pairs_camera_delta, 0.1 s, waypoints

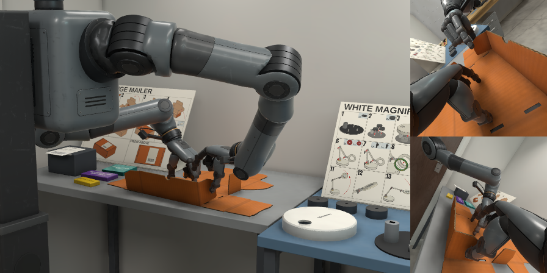R 1 113 1644, -38 77 51, -46 -64 62, 49, tips 17 1 123, 28 90 125, 6 44 75, -13 40 67. L -62 144 1773, 0 98 19, -81 -11 57, 52, tips 17 0 123, 28 -92 125, 6 -44 75, -13 -40 67. Base. Camera 494, 1 -98 -19

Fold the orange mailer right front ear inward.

R: position x=-27 y=+5 z=+18 rotation rx=-6.0 ry=-16.9 rz=+4.4 grip=-3 thumb thumb_x=-1 thumb_y=+3 thumb_z=+0 middle middle_x=+0 middle_y=+0 middle_z=+0 ring ring_x=+0 ring_y=+0 ring_z=+0 | L: position x=-2 y=+22 z=+5 rotation rx=+0.4 ry=-0.1 rz=+1.0 grip=-15 thumb thumb_x=-2 thumb_y=-12 thumb_z=+1 index index_x=-1 index_y=+6 index_z=+0 middle middle_x=+0 middle_y=+0 middle_z=+0 ring ring_x=+0 ring_y=+0 ring_z=+0 | base forward=+0 left=+0 turn_left=+0.0
